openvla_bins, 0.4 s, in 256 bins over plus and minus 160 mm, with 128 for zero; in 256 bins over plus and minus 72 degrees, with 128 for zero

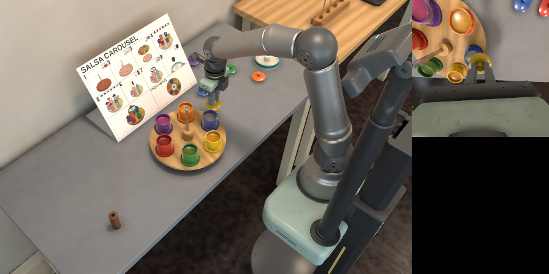R 27 -128 1447, -1 63 78, 56 -64 52, 17. Base. Camera 1203, 0 -63 -78

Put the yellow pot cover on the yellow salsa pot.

127 184 87 128 117 115 1 128 128 128
